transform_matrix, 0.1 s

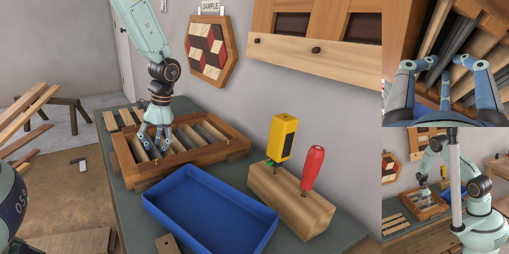R 430 128 813, -19 0 -98, 98 -1 -19, 34, tips 0 -25 147, 22 12 147, -22 13 147. Base. Camera 268 -468 1207, 39 79 -47, 90 -44 0
matrix: 0.008 0.982 -0.188 0.430 1.000 -0.009 -0.005 0.128 -0.006 -0.188 -0.982 0.813; gripper: 0.034; thumb: 0.000 -0.025 0.147; index: 0.022 0.012 0.147; middle: -0.022 0.013 0.147
base: 0.000 0.000 0.000

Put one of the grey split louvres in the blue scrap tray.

matrix: 0.008 0.982 -0.188 0.430 1.000 -0.009 -0.004 0.129 -0.006 -0.188 -0.982 0.813; gripper: 0.031; thumb: 0.000 -0.021 0.147; index: 0.019 0.011 0.147; middle: -0.018 0.011 0.147
